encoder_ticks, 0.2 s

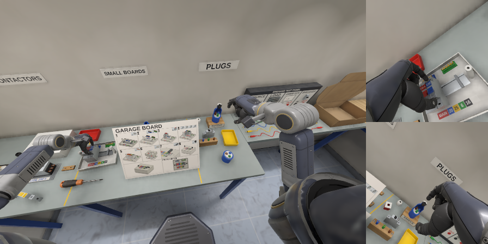R joints 71 41 -47 126 47 -84 4, 467 -285 347, 38 5 -92, 91 14 38, 40, tips 15 9 124, 15 84 125, 6 44 74, -10 41 66, -22 40 59. L joints 70 68 -95 65 68 -42 5, 557 459 93, -5 0 -100, -100 -8 5, 31, tips 15 -15 125, 14 -76 125, 6 -45 62, -10 -43 56, -22 -42 51. Torso joints 684. Base. Camera 112 -11 724, 66 -10 -74, -15 -99 0
2854,2510,1510,3483,2583,1090,2096,40,15,9,124,15,84,125,6,44,74,-10,41,66,-22,40,59,2840,2819,963,2790,2824,1566,2106,31,15,-15,125,14,-76,125,6,-45,62,-10,-43,56,-22,-42,51,684,0,0,2048

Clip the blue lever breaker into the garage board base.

2855,2509,1509,3483,2582,1090,2095,40,15,9,124,15,85,126,6,44,74,-10,41,65,-21,39,58,2866,2859,963,2853,2843,1545,2095,44,15,-5,124,14,-87,125,6,-44,68,-10,-43,60,-21,-40,54,684,0,0,2048
